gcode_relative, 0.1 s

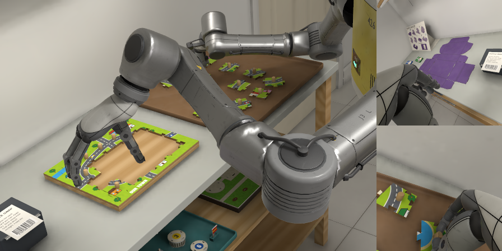R 447 -678 818, 0 0 -100, 34 -94 0, 1, tips 18 38 122, 19 63 124, 7 47 80, -11 44 71. L 694 222 1111, -1 0 -100, -97 -26 1, 104, tips 9 10 133, 25 -112 135, 6 -113 135, -11 -113 131. Base. Camera 570 1200 1764, -3 -85 -52, -99 9 -10

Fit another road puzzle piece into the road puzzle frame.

T1 G91 G1 X0.2 Y-0.2 Z0.8 A0.0 B0.0 C0.0 S0.6
T1 M100 (index) -0.2 -1.3 -0.8
T1 M100 (middle) 0.3 -0.2 -1.6
T1 M100 (ring) 0.0 0.0 -1.5
